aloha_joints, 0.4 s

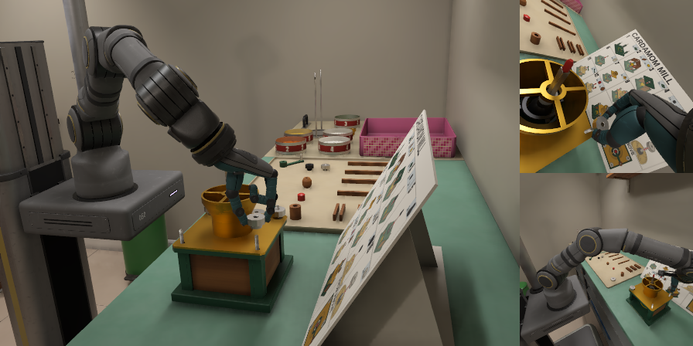R joints 39 45 -7 61 44 68 -88, 523 -289 952, 0 1 -100, 87 49 1, 11, tips 13 22 104, 13 55 105, 6 37 53. Torso joints 509. Base. Camera 710 -876 1203, -28 92 -29, 96 27 -6
[0.686, 0.784, -0.120, 1.070, 0.771, 1.193, -1.529, 0.14, 0.013, 0.022, 0.104, 0.013, 0.055, 0.105, 0.006, 0.037, 0.053, 0.509, 0.000, 0.000, 0.000]

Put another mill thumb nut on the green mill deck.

[0.687, 0.776, -0.115, 1.109, 0.776, 1.159, -1.558, 0.00, 0.014, 0.033, 0.101, 0.014, 0.044, 0.102, 0.006, 0.037, 0.054, 0.509, 0.000, 0.000, 0.000]
